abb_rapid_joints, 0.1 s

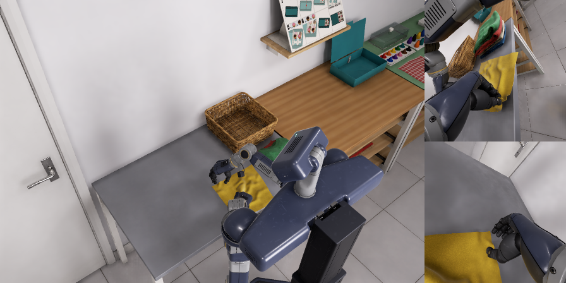R joints 12 27 -28 80 35 -71 -36, 537 -60 847, 2 3 -100, 63 77 4, 34, tips 15 22 124, 21 71 125, 4 71 126, -13 72 121, -27 74 109. L joints -31 -4 -7 111 10 -65 -28, 345 -46 848, 17 0 -99, -46 88 -8, 0, tips 15 -40 126, 20 -53 126, 3 -50 127, -12 -47 122, -28 -49 109. Torso joints 617. Base. Camera -398 676 2389, 55 -41 -73, -60 -80 0
T_ROB_R: MoveAbsJ [12.4,26.7,-27.6,79.7,35.1,-71.2,-36.4], vmax, fine, tool0;
T_ROB_R: g_MoveTo 34.0;
T_ROB_R: Set_thumb [15.2,22.1,124.3];
T_ROB_R: Set_index [20.7,71.2,125.0];
T_ROB_R: Set_middle [3.6,70.9,125.5];
T_ROB_R: Set_ring [-12.8,71.8,121.3];
T_ROB_R: Set_little [-27.5,74.2,109.2];
T_ROB_L: MoveAbsJ [-30.9,-4.2,-7.0,110.9,10.0,-65.5,-28.1], vmax, fine, tool0;
T_ROB_L: g_MoveTo 0.0;
T_ROB_L: Set_thumb [14.7,-40.0,126.1];
T_ROB_L: Set_index [20.0,-52.5,126.2];
T_ROB_L: Set_middle [3.4,-49.9,126.8];
T_ROB_L: Set_ring [-12.3,-47.1,121.8];
T_ROB_L: Set_little [-28.0,-49.3,109.1];
Set_torso [617.5];
Set_base [0.0,0.0,0.0];

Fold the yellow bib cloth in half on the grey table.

T_ROB_R: MoveAbsJ [12.4,25.6,-27.6,79.5,34.7,-70.3,-36.6], vmax, fine, tool0;
T_ROB_R: g_MoveTo 34.4;
T_ROB_R: Set_thumb [15.1,22.0,125.0];
T_ROB_R: Set_index [21.2,71.4,125.4];
T_ROB_R: Set_middle [3.6,70.9,125.3];
T_ROB_R: Set_ring [-12.7,71.9,121.2];
T_ROB_R: Set_little [-27.4,74.3,109.1];
T_ROB_L: MoveAbsJ [-30.8,-4.8,-6.9,110.7,10.1,-64.8,-28.3], vmax, fine, tool0;
T_ROB_L: Set_thumb [17.4,-64.6,117.3];
T_ROB_L: Set_index [19.5,-38.9,121.2];
T_ROB_L: Set_middle [4.5,-41.8,122.7];
T_ROB_L: Set_ring [-12.0,-47.0,121.6];
T_ROB_L: Set_little [-27.9,-50.1,109.1];
Set_base [0.0,-0.2,0.0];
